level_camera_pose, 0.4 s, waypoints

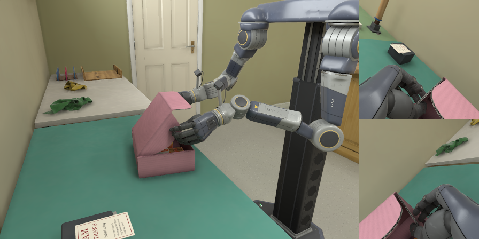R -71 327 1003, -58 35 -74, -79 0 62, 12, tips 16 31 123, 21 60 126, 4 55 125, -12 50 122, -28 52 110. L -17 324 766, -92 34 21, 22 1 97, 3, tips 14 -36 123, 21 -55 125, 5 -53 124, -12 -49 121, -28 -52 110. Base. Camera 485, 0 35 94, 100 0 0
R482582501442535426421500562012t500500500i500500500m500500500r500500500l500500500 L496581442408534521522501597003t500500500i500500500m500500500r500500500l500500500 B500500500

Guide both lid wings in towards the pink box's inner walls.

R482582500443534425421500561016t500498500i500502500m499502500r500502500l500502500 L495582442409535522523500597012t499505500i501495500m500495500r500495500l500495500
